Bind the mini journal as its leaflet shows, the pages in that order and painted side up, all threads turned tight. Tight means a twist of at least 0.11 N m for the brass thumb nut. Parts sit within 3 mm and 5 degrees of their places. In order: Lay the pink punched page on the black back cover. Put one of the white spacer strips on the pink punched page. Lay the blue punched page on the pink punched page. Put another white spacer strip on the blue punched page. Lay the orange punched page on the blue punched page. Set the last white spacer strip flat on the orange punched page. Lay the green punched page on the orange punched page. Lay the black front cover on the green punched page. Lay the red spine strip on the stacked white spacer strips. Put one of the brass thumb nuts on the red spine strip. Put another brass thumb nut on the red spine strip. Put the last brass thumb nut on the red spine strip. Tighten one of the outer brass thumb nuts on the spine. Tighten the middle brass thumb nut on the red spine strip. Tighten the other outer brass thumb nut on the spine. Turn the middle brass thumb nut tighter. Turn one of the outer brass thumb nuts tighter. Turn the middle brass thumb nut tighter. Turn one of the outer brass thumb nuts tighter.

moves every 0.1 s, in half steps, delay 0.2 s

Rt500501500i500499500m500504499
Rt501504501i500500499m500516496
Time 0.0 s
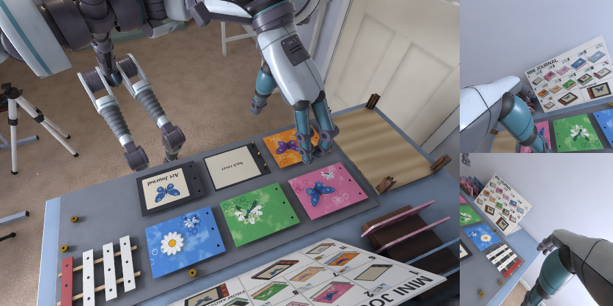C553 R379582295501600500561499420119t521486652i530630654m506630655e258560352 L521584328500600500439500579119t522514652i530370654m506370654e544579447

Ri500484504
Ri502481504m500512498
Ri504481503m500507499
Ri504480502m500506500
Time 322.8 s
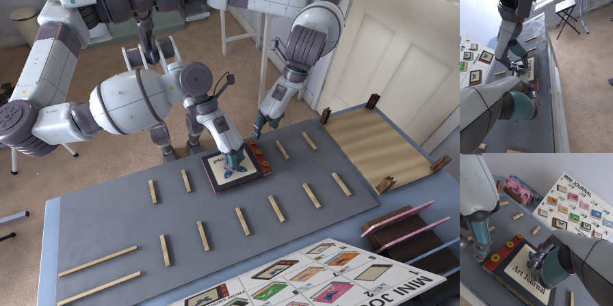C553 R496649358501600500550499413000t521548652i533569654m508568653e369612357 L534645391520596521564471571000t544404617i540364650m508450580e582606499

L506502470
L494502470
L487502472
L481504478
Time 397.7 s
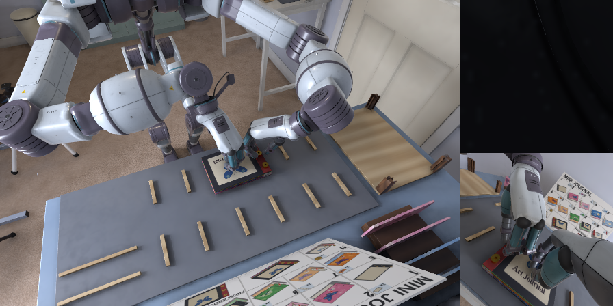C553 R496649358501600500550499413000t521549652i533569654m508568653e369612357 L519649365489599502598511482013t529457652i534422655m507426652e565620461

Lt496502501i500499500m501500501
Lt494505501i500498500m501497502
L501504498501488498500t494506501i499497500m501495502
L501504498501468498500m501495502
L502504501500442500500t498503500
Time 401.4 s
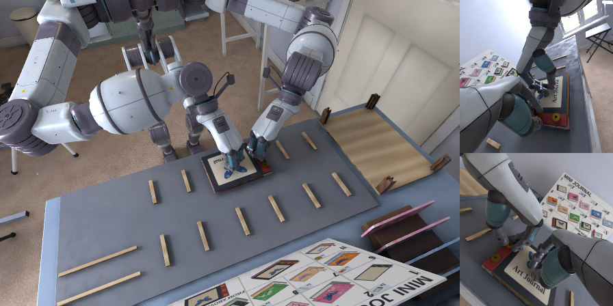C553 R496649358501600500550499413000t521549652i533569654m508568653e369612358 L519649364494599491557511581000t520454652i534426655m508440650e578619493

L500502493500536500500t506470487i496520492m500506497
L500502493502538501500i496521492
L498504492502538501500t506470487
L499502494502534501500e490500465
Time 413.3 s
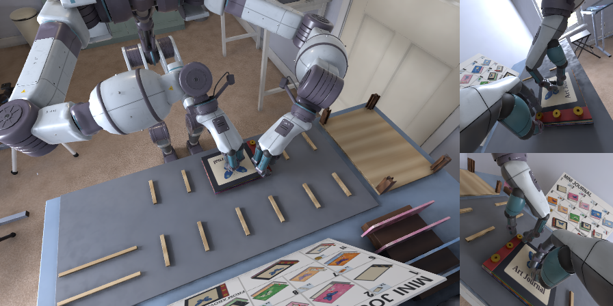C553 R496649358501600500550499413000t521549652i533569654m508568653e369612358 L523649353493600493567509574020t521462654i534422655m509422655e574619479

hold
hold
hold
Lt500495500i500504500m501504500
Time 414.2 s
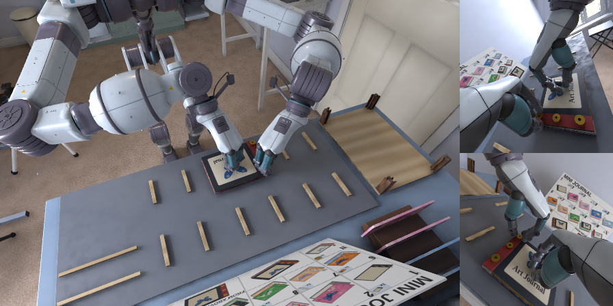C553 R496649358501600500550499413000t521549652i533569654m508568653e369612358 L523649353494599491557511581011t521458654i534426655m509428655e576619484

Lt501491497i499506498m500503498
Lt502478493i498512497m499507496
Lt504468487i497518494m499511493
Lt505465485i496520493m498511494
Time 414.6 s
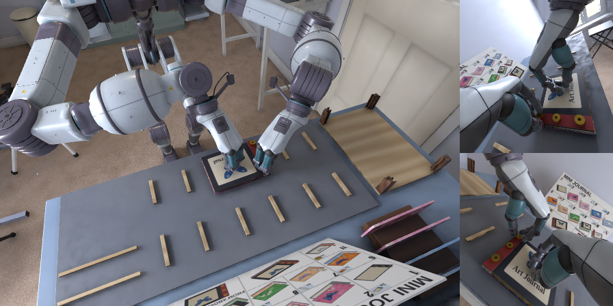C553 R496649358501600500550499413000t521549652i533569654m508568653e369612358 L523649353494599491557511581006t521456654i534426655m509434653e576619484

L501502496m499507496
Lt508469487i496520492
Li496521492m500506497
Lt508468487
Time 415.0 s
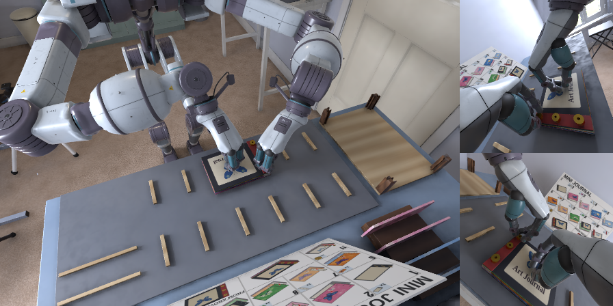C553 R496649358501600500550499413000t521549652i533569654m508568653e369612358 L523649354494599491557511581000t518452652i534427655m508440650e576619484

hold
hold
L501502496502508501500t509468486i495521491m499507496
L500502493502524501500
L500502493500534500500
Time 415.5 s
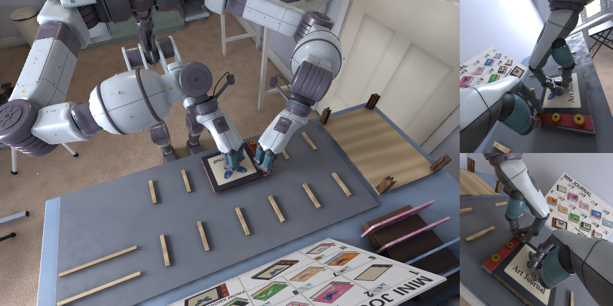C553 R496649358501600500550499413000t521549652i533569654m508568653e369612358 L523649354494599491557511581000t518452653i535427655m509440650e576619484

L500502493500538500500
L500502493500538500500t510467486i494522491e487500465
L500502493502538501500
L500502493502538501500
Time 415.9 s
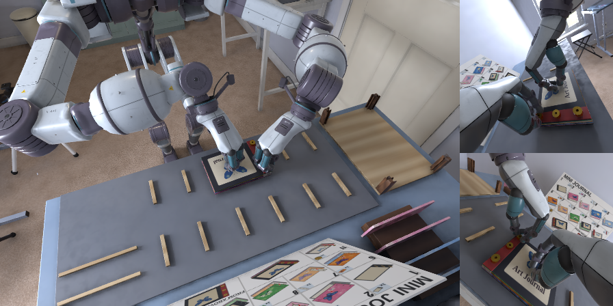C553 R496649358501600500550499413000t521549652i533569654m508568653e369612358 L523649353492599492573511568000t518452653i536427655m508440650e574620480

L500502493502538501500
L497502493500538500500
L499502494500538500500
L497502493503538499500e479490452
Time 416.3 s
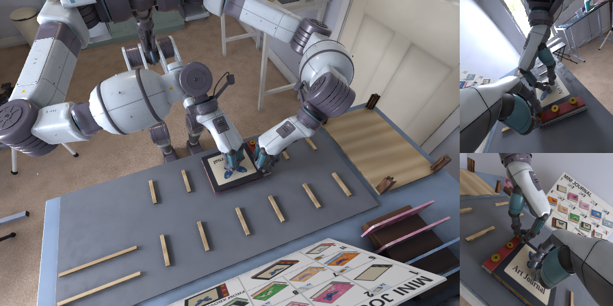C553 R496649358501600500550499413000t521549652i533569654m508568653e369612358 L523649353490599495588511546000t519453653i534426656m508441650e571621472

L497502493503540499500
L499502494503532499500
L499502494
hold
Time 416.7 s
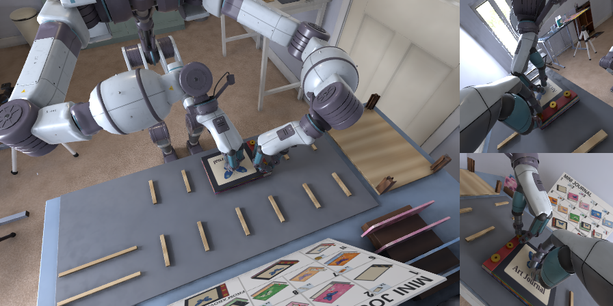C553 R496649358501600500550499413000t521549652i533569654m508568653e369612358 L523649353489599497597511521000t519453653i533426656m508441650e567620463

hold
Lt505483494i498513496m500503498
Lt501500500i500501500m500501500
Lt500501500i500499500m500499500
hold
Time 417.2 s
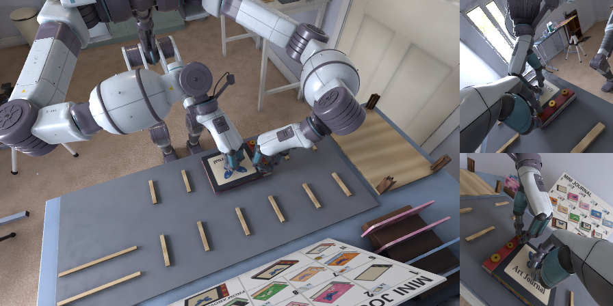C553 R496649358501600500550499413000t521549652i533569654m508568653e369612358 L523649353489599499598511514000t519453653i534426656m508441650e565619460

Lt500499500i499499500m500498500
Lt500500499i500499500m500498500
Lt500504499i499495499m500494500
Lt501508499i500493498m500487502
Lt502508499i500496499m501486503
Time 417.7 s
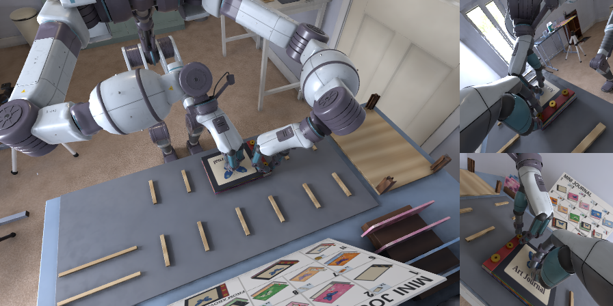C553 R496649358501600500550499413000t521549652i533569654m508568653e369612358 L522649353489599499598511514004t519456654i533424656m508439650e565619460

Lt502504500i501500500m501490503
Li500503500m500495502
Lt500499501i500503500
L501504498500490500500m500498501
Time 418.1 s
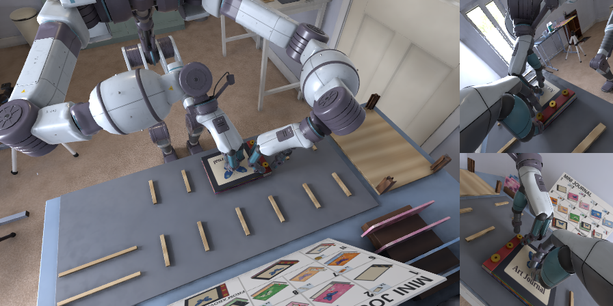C553 R496649358501600500550499413000t521549652i533569654m508568653e369612358 L522649353489599499598511514021t521464652i533419655m509425653e565619460

L503504499500472500500
L504504501500452500500t500499500e529504558
L506504502500436500500
L503504502499426502500
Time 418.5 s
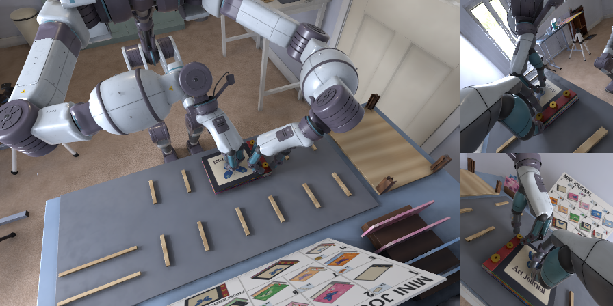C553 R496649358501600500550499413000t521549652i533569654m508568653e369612358 L522649353490599498597510523021t521463653i533421655m509422654e566620463

L503504502497424501500e535494581
L503502502497436501500
L502502501497454501500
L501506498499472502500
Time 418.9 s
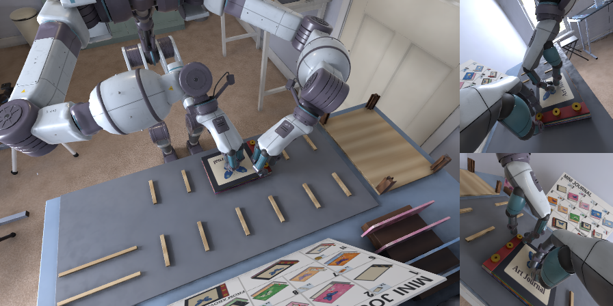C553 R496649358501600500550499413000t521549652i533569654m508568653e369612358 L523649353493600494574509566020t521462653i533421655m509422654e573619478

hold
L504504498
hold
hold
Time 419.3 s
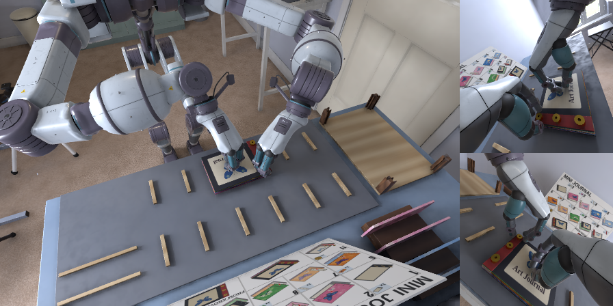C553 R496649358501600500550499413000t521549652i533569654m508568653e369612358 L523649353494599492557510581020t521462653i533421655m509422654e576618483

Lt500496500i500504500m500503500
Lt500495500i500505500m500505500
Lt500495500i500506500m500505500
Lt500495500i500501500m500505500
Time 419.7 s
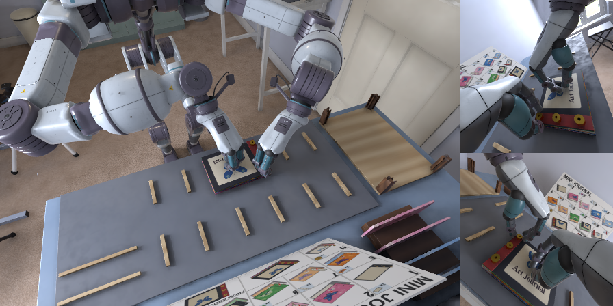C553 R496649358501600500550499413000t521549652i533569654m508568653e369612358 L523649354494599491557511581017t521461653i534423655m509423654e576618484

Lt500498500m500505500
Lt500501500m500505500
Lm500505500
Lt500498500i500502500m500502500
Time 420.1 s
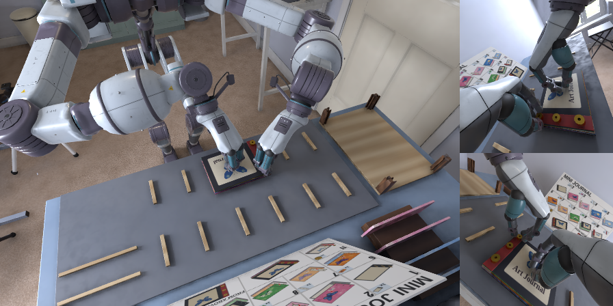C553 R496649358501600500550499413000t521549652i533569654m508568653e369612358 L523649354494599491557511581010t521457654i534424655m509430655e576618484

Lt501486497i499507498m499504498
Lt502479493i498511496m499507496
Lt502484495i499509497m499505497
Lt503483494i498511496m500504498
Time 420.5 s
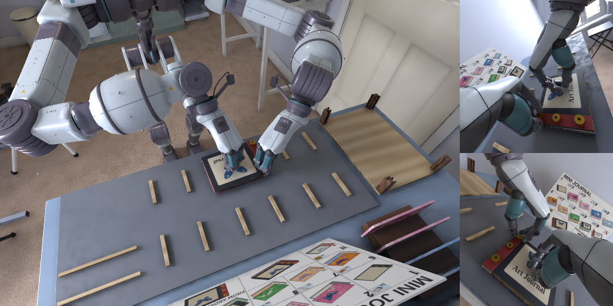C553 R496649358501600500550499413000t521549652i533569654m508568653e369612358 L523649354494599492557511581005t521455653i534425655m509434654e576618484

Lt503481494i498514496m500503499
Lt504478492i497515495m500505498
Lt504475490i497517494m499505497
Lt505472488i496518493m499506496
L499502494500508500500t506469486i496520492m499507496
L500502493500522500500
